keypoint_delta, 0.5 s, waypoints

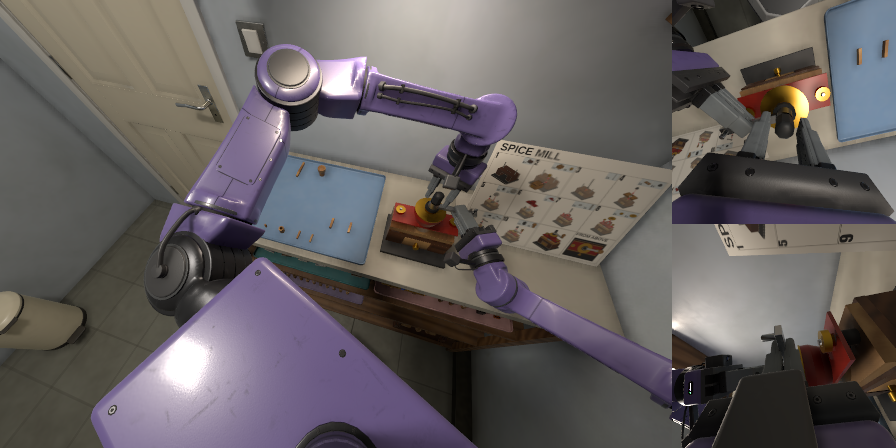R 324 482 341, -14 0 99, -1 100 0, 7. L 261 445 361, 0 100 0, -73 0 69, 38. Base. Head 40 58. Camera 661, 0 85 53, 100 0 0

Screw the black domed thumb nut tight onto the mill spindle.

R500500500500507500500493500 L500500501523499458478499540 B500500500
